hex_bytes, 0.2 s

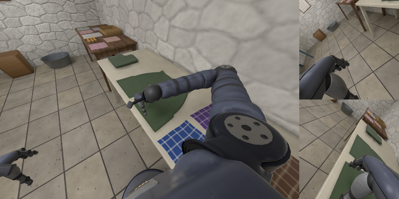R -56 481 371, 0 100 0, -55 0 83, 94, tips 15 -9 124, 21 99 126, 4 103 125, -12 103 122, -28 101 104. L -463 465 65, 2 100 1, 52 0 -85, 96, tips 15 8 124, 21 -102 125, 4 -103 125, -12 -103 122, -28 -101 104. Base. Head -35 48. Camera 1403, 0 74 67, 100 0 0

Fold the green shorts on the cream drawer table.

61D8177FC80180281810A80181B7F88008008008008008008007EB8008027E08049DA7C784F80381F8330488027F27FF7FF8147FD80080F7FF80080C80080481B803800800800800800
